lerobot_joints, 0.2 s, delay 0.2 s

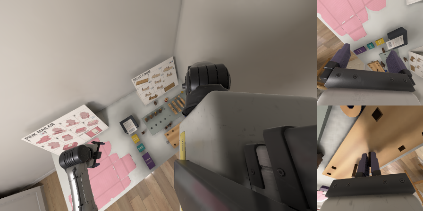R joints -16 47 -90 101 -19 -55 7, -94 -243 59, 0 0 -100, -100 -6 0, 9. L joints 51 13 -69 87 51 -97 65, 497 4 328, 0 0 -100, 0 -100 0, 94. Torso joints 731. Base. Head -86 69. Camera 164 -56 974, 3 -36 -93, -100 -7 0
{"right_j1.pos": -15.8, "right_j2.pos": 47.1, "right_j3.pos": -89.8, "right_j4.pos": 100.9, "right_j5.pos": -18.8, "right_j6.pos": -55.2, "right_j7.pos": 7.4, "right_grip.pos": 9, "left_j1.pos": 50.8, "left_j2.pos": 12.6, "left_j3.pos": -68.8, "left_j4.pos": 86.8, "left_j5.pos": 51.1, "left_j6.pos": -96.7, "left_j7.pos": 64.5, "left_grip.pos": 100, "t1.pos": 730.8, "forward.pos": 0.0, "left.pos": 0.0, "turn_left.pos": 0.0, "pan.pos": -86.0, "tilt.pos": 68.8}

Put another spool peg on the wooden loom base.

{"right_j1.pos": -15.8, "right_j2.pos": 47.4, "right_j3.pos": -89.7, "right_j4.pos": 101.4, "right_j5.pos": -18.8, "right_j6.pos": -55.3, "right_j7.pos": 7.3, "right_grip.pos": 25, "left_j1.pos": 50.8, "left_j2.pos": 12.6, "left_j3.pos": -68.8, "left_j4.pos": 86.9, "left_j5.pos": 51.1, "left_j6.pos": -96.8, "left_j7.pos": 64.6, "left_grip.pos": 100, "t1.pos": 730.7, "forward.pos": 0.0, "left.pos": 0.0, "turn_left.pos": 0.0, "pan.pos": -86.0, "tilt.pos": 68.8}
